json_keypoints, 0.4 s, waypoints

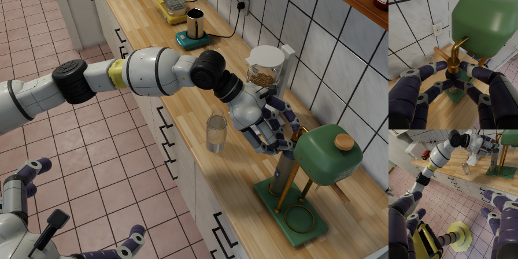R 533 -222 577, 33 70 -64, 62 -67 -41, 178, tips 29 -103 235, 29 101 235, -29 101 235, -29 -101 235. L 1110 -31 305, 61 -50 -62, -64 -77 0, 34, tips 30 30 234, 29 -30 235, -29 -12 228, -29 14 229. Camera 649 -522 1116, 19 60 -78, 95 -32 -1
{"right": {"points": [492.8, -305.4, 653.5, 471.1, -155.8, 617.4, 594.2, -287.9, 536.9], "thumb": [29.5, -102.6, 234.8], "index": [29.5, 100.8, 235.0], "middle": [-29.5, 100.7, 235.0], "ring": [-29.5, -100.8, 235.0]}, "left": {"points": [1036.9, 28.6, 379.0, 1092.8, -52.3, 305.1, 1127.2, -10.5, 305.2], "thumb": [29.6, 30.0, 234.3], "index": [29.5, -29.6, 234.7], "middle": [-29.5, -11.6, 228.5], "ring": [-29.5, 13.6, 228.7]}}

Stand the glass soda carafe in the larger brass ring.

{"right": {"points": [551.0, -250.8, 589.9, 535.1, -113.5, 540.4, 646.9, -226.0, 481.5], "thumb": [29.5, -90.9, 234.7], "index": [29.5, 82.4, 234.8], "middle": [-29.5, 82.4, 234.8], "ring": [-29.5, -82.4, 234.8]}, "left": {"points": [1000.7, 59.2, 391.9, 1048.1, -32.0, 318.0, 1099.4, 30.2, 318.1], "thumb": [29.6, 43.0, 234.3], "index": [29.5, -43.1, 234.7], "middle": [-29.5, -41.4, 233.7], "ring": [-29.5, 40.2, 234.2]}}
